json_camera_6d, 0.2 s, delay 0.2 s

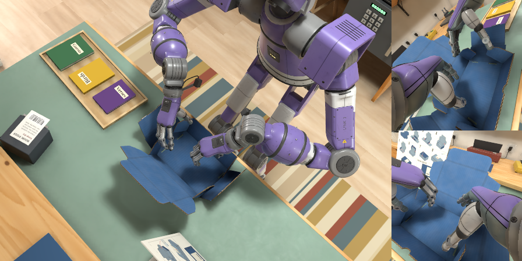R -53 12 1512, 30 65 70, -56 72 -42, 96, tips 15 -12 123, 21 105 124, 4 106 125, -12 107 122. L 39 82 1492, -12 49 86, 99 -2 15, 52, tips 15 -14 124, 21 -80 125, 4 -80 125, -13 -80 122. Base. Camera 2167, 7 -49 -87
{"right": {"position": [-0.053, 0.012, 1.512], "rotation": [0.773, 0.264, -0.577, -0.558, 0.716, -0.421], "gripper": 0.096, "thumb": [0.015, -0.012, 0.123], "index": [0.021, 0.105, 0.124], "middle": [0.004, 0.106, 0.125], "ring": [-0.012, 0.107, 0.122]}, "left": {"position": [0.039, 0.082, 1.492], "rotation": [-0.092, -0.871, 0.483, 0.989, -0.023, 0.146], "gripper": 0.052, "thumb": [0.015, -0.014, 0.124], "index": [0.021, -0.080, 0.125], "middle": [0.004, -0.080, 0.125], "ring": [-0.013, -0.080, 0.122]}, "base": [0.000, 0.000, 0.000]}

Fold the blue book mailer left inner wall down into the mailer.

{"right": {"position": [-0.069, 0.004, 1.511], "rotation": [0.547, 0.257, -0.797, -0.717, 0.634, -0.288], "gripper": 0.096, "thumb": [0.015, -0.012, 0.123], "index": [0.021, 0.106, 0.124], "middle": [0.004, 0.106, 0.125], "ring": [-0.012, 0.106, 0.122]}, "left": {"position": [0.024, 0.115, 1.559], "rotation": [-0.176, -0.861, 0.478, 0.982, -0.120, 0.146], "gripper": 0.052, "thumb": [0.015, -0.014, 0.124], "index": [0.021, -0.080, 0.125], "middle": [0.004, -0.080, 0.125], "ring": [-0.013, -0.080, 0.122]}, "base": [0.000, 0.000, 0.000]}
